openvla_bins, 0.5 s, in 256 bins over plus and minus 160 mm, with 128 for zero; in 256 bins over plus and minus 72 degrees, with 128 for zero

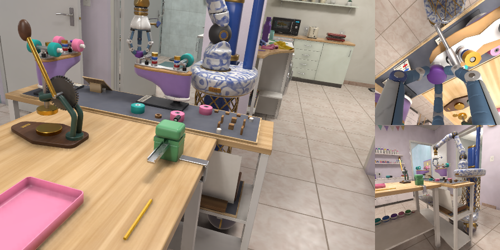R -210 -325 1312, -10 92 38, 18 39 -90, 34, tips 0 -26 146, 21 11 146, -21 15 147. Base. Camera 1246, 10 -92 -39

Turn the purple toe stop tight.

128 128 127 117 225 169 34 128 128 128 128 128 128 128 128 128 128 128 128
